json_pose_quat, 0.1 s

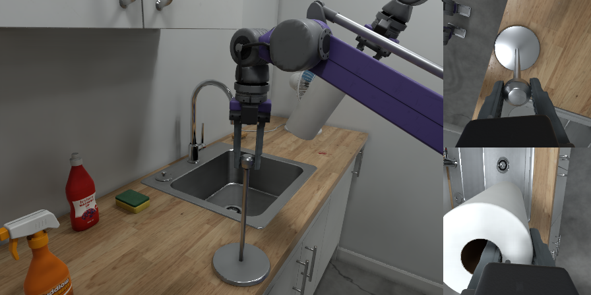R 434 -211 422, 44 -3 -90, -90 7 -44, 29. L 550 82 277, 0 0 -100, 90 43 0, 31. Camera 264 631 553, 50 -78 -37, -84 -55 3
{"right": {"position": [0.434, -0.211, 0.422], "rotation": [0.154, -0.663, 0.714, -0.166], "gripper": 0.029}, "left": {"position": [0.550, 0.082, 0.277], "rotation": [0.002, -0.535, -0.845, -0.001], "gripper": 0.031}}

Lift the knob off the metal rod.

{"right": {"position": [0.434, -0.211, 0.423], "rotation": [0.155, -0.662, 0.714, -0.167], "gripper": 0.026}, "left": {"position": [0.549, 0.081, 0.277], "rotation": [0.002, -0.314, -0.949, -0.001], "gripper": 0.000}}
